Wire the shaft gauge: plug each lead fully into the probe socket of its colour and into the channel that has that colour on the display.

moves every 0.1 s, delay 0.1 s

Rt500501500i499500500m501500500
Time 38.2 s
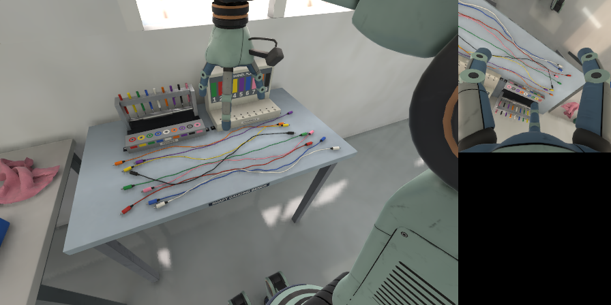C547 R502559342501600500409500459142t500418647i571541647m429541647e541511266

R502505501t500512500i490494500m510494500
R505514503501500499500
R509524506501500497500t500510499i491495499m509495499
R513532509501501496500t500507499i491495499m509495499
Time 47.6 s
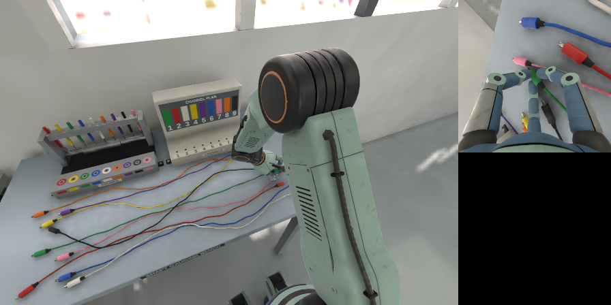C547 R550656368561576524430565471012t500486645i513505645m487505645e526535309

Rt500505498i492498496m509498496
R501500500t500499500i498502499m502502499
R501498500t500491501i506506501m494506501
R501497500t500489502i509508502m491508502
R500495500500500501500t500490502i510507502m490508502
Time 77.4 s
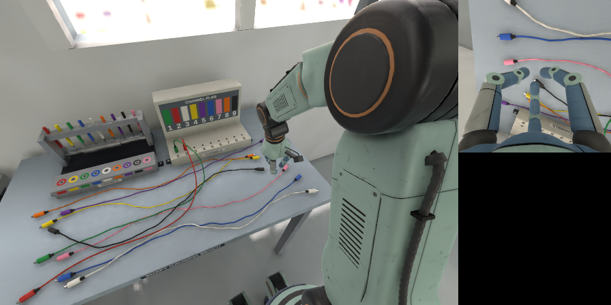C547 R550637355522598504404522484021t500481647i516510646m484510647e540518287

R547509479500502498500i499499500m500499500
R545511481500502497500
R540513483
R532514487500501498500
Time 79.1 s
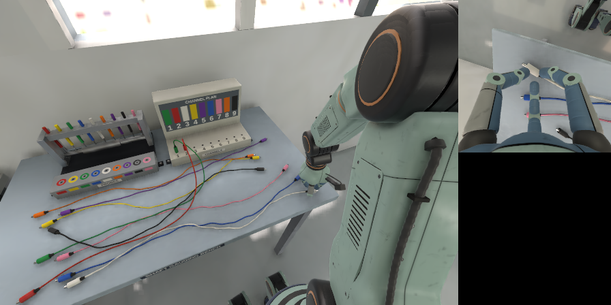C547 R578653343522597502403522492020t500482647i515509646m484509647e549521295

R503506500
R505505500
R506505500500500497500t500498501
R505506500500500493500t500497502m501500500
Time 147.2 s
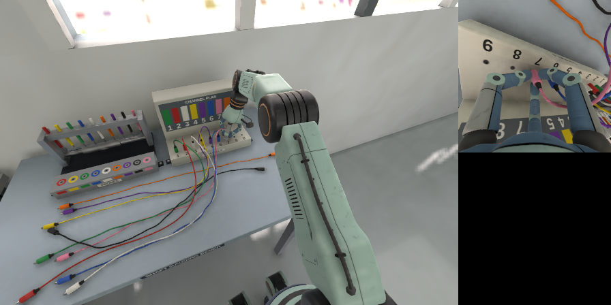C547 R499641407479598493406478474014t500486644i514508645m486509645e529558328

R497487499504500486500
R496489499504500487500
R497494499503500491500t500498501i502501501m499500501
Rt500496502i503501501m498501501
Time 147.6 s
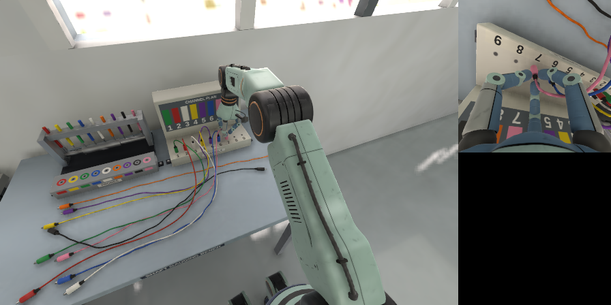C547 R498636407499600499404498473014t500486644i513508644m487508645e524556326

Rt500495502i504502501m497501501
R500500500t500500502i499499501m502499501
Ri498499501m502498501
Rt500503501
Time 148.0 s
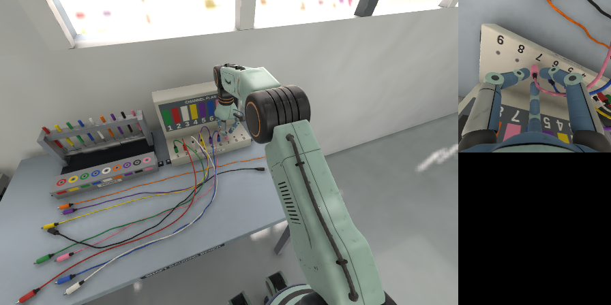C547 R498636407500600500404500473018t500483646i515509646m485509646e523556326

Rt500504500i497498500m504498500
Rt500505500i496498500m504498500
Ri496498500m504498500
Rt500501500i499499500m501499500
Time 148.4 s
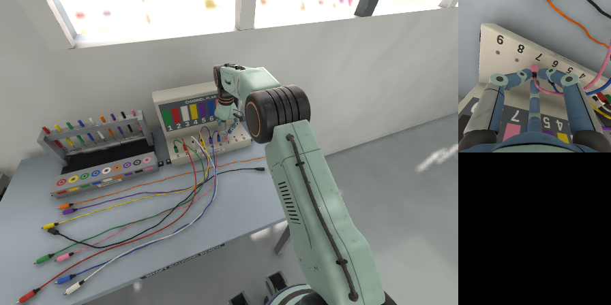C547 R498636407500600500404500473009t500488646i511507646m489506647e523556326

Rt500505498i494496497m507496497
Rt500510495i488493493m513492492
Rt500508496i491495495m510494494
R500500500t500508496i491495494m511494493
R500501500
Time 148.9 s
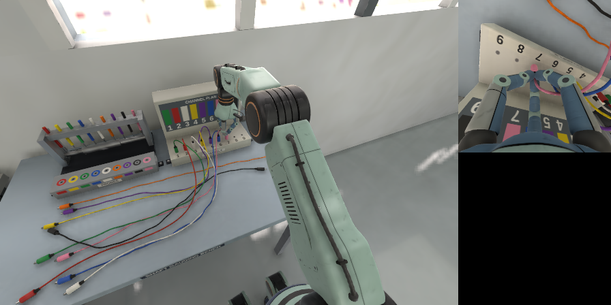C547 R498636407500600500404500473002t500491646i508504645m492505646e523556326

Ri491495495m510494494
R500504500
R500507500
R500510500
R500512500t500509496i489494494m512493493
R500512500t500510494i487493492m514492491
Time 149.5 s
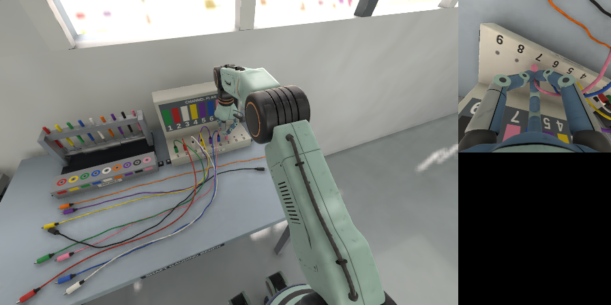C547 R498637407500600500404500473002t500491645i508504645m492505645e523556326

R500512500t500512493i486492491m516491490
Ri485492491
Rt500514492i483491489m518489488
Rt500515492i482490489m519489487
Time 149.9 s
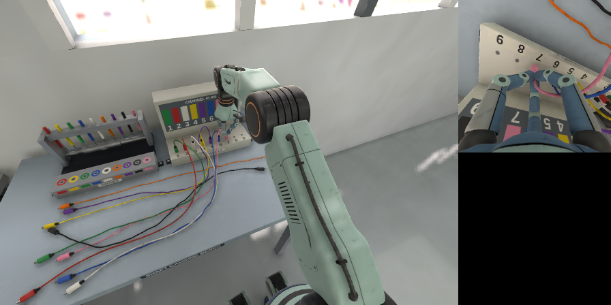C547 R498637408500600501404500473001t500491645i508504644m492504645e523556326

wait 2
R499506499t500508495i489494493m512493492
R499501499t500496499i501501499m499501498
R499499499t500488501i510507502m490506501
R500496499t500487502i512508503m488507502
R504488500t500490502i511507503m489507503
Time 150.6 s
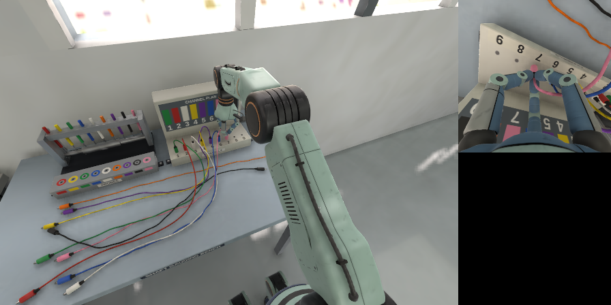C547 R498637407500600500404500473013t500484645i512507645m488507645e523556325

R510481503501500499500t500496500i505503501m495503501
R522478505502500494500m499501500
R533480504502500490500t500501500i499500500
R541491496503499489500t500504499i495497498m505497498
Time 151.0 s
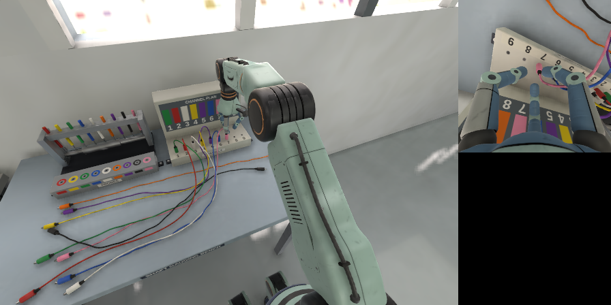C547 R505629408506600502404506473029t500477646i519511646m480511646e526553324

R547503486503497490500t500503500i498498500m503499500
R546512479502496493500i497498499m503498499
R544518476501497495500t500501501i500500501m501500501
R542521475501497496500t500501499i498499499m502499499
